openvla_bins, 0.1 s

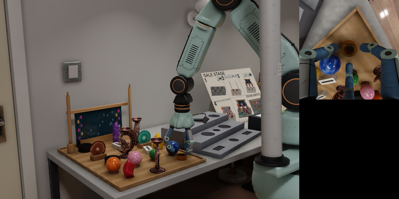R 125 191 1270, 2 98 18, -52 16 -84, 53, tips 0 -34 146, 30 17 146, -30 18 147. Base. Camera 469, -2 -98 -18

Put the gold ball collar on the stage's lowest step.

128 134 130 128 128 128 96 128 128 128 128 128 128 128 128 128 128 128 128
